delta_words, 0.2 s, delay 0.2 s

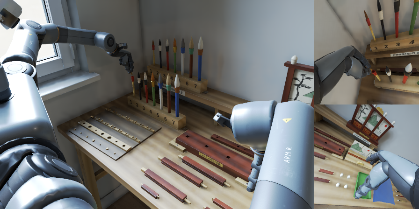R 239 449 439, 0 100 0, 87 0 50, 96, tips 17 -13 122, 29 106 123, 6 107 125, -18 107 121. L -166 500 1263, 21 98 -3, -28 3 -96, 0, tips 16 -39 123, 24 -55 125, 6 -53 124, -14 -43 56. Base. Camera 711, -2 49 87, 100 5 0

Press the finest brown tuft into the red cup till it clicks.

R right 0t500500500 L right 4 down 5 near 3 tipleft 1 open 1t501491497i499507498m500503499r500500500 B500500500
